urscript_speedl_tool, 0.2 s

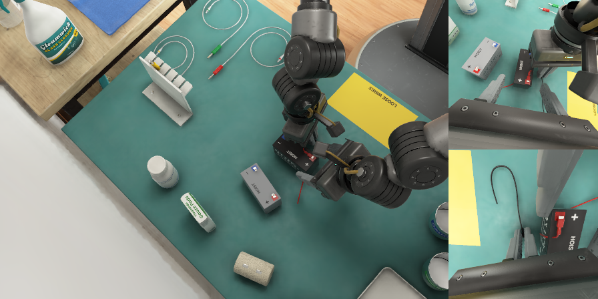R 45 990 395, 15 98 -9, -49 0 -87, 7. L 47 922 311, -46 77 45, 70 0 71, 71. Camera 1831, -14 92 35, 99 15 0

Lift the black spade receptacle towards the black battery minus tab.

speedl(in_tool([0.016, -0.009, -0.121, -0.03, 0.00, 0.15]), a=5) # right
rq_move(254) # right
speedl(in_tool([-0.002, 0.003, 0.002, 0.03, 0.00, 0.00]), a=5) # left
rq_move(90) # left
